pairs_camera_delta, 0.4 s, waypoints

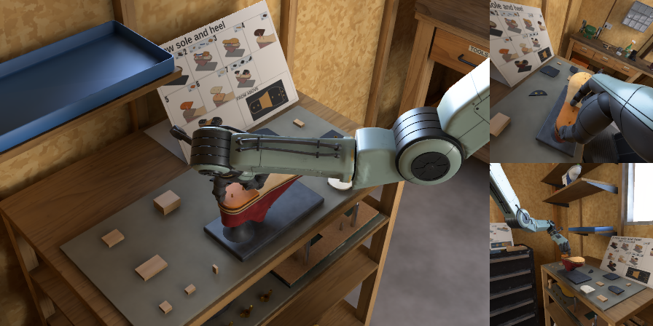R -21 49 1235, -19 60 78, 72 -45 53, 34, tips 20 20 149, 20 93 150, 8 54 77, -13 51 68. Camera 1808, 1 -75 -66

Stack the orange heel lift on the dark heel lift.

position x=+0 y=+0 z=+0 grip=+7 thumb thumb_x=+0 thumb_y=-5 thumb_z=+0 index index_x=+0 index_y=+5 index_z=+0 middle middle_x=+0 middle_y=-1 middle_z=+14 ring ring_x=+0 ring_y=-2 ring_z=+12
